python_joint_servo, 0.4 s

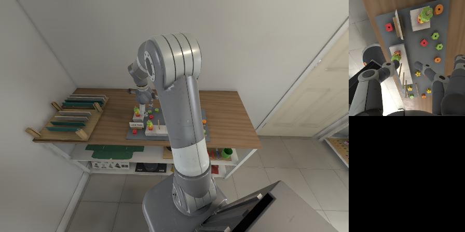R joints 11 21 5 104 -20 65 28, 576 -58 184, 0 0 -100, 65 -76 0, 37, tips 0 -31 176, 30 119 162, 0 29 178, -30 119 162. Torso joints 702. Base. Head -33 49. Camera 6 114 788, 55 -36 -75, -55 -84 0
arm.servo_j([0.188, 0.367, 0.093, 1.817, -0.348, 1.127, 0.483])
arm.gripper.move(0.037)
arm.move_thumb(0.000, -0.031, 0.176)
arm.move_index(0.030, 0.119, 0.162)
arm.move_middle(0.000, 0.029, 0.178)
arm.move_ring(-0.030, 0.119, 0.162)
torso.move(0.702)
base.move(0.000, 0.000, 0.000)
head.move(-0.578, 0.854)

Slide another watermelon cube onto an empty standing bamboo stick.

arm.servo_j([0.191, 0.534, 0.058, 1.612, -0.359, 1.167, 0.717])
arm.move_index(0.030, 0.125, 0.156)
arm.move_ring(-0.030, 0.124, 0.158)
head.move(-0.577, 0.854)
